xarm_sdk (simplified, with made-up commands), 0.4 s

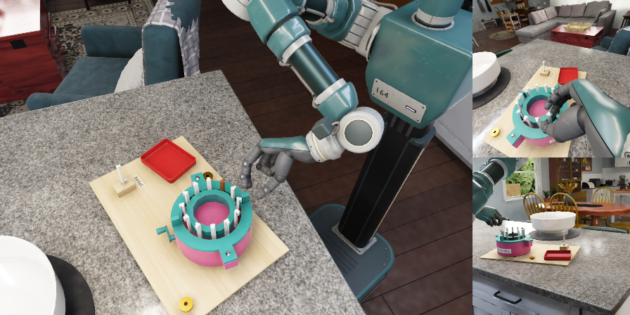R 511 -13 180, 68 5 -73, 7 -100 -1, 19, tips 15 29 125, 23 64 125, 6 63 125, -10 40 66, -21 40 60. Base. Camera 785 282 721, -41 -52 -75, -78 62 -1
arm.set_servo_cartesian([511.0, -12.9, 180.0, -179.5, -42.8, 3.9])
arm.set_gripper_position(170)
arm.move_thumb(15.1, 29.3, 124.7)
arm.move_index(23.5, 63.7, 125.1)
arm.move_middle(6.1, 63.4, 124.9)
arm.move_ring(-10.0, 40.1, 66.4)
arm.move_little(-21.5, 39.5, 59.8)
base.move(0.0, 0.0, 0.0)

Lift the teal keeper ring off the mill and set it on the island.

arm.set_servo_cartesian([469.6, -24.4, 152.8, -179.9, -50.1, -11.5])
arm.set_gripper_position(169)
arm.move_thumb(15.2, 29.1, 124.2)
arm.move_middle(6.0, 62.8, 125.2)
arm.move_ring(-10.0, 39.6, 66.3)
arm.move_little(-21.0, 39.8, 59.5)
